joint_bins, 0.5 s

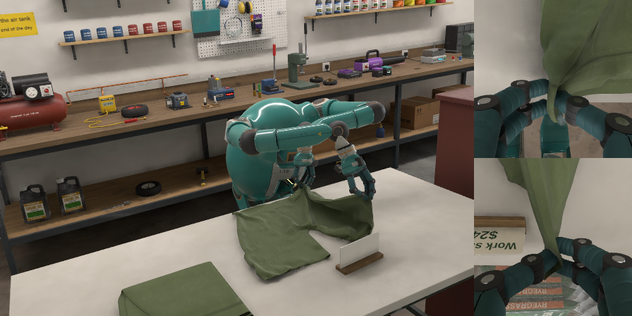R joints 116 52 -72 74 80 -75 -47, 709 -128 154, 45 9 -89, -11 99 5, 0, tips 0 -4 141, 12 7 145, -12 6 144. L joints 122 31 -80 120 -86 77 20, 307 -72 51, -1 -10 -100, -9 -99 10, 1, tips 0 8 142, 12 -10 145, -12 -9 145. Torso joints 389. Base. Camera 1638 -1121 781, -82 46 -33, 51 85 -8

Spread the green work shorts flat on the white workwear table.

145 130 129 142 118 127 151 0 128 128 128 128 128 128 128 128 128 132 132 137 127 136 129 125 0 128 128 128 128 128 128 128 128 128 128 128 128 128
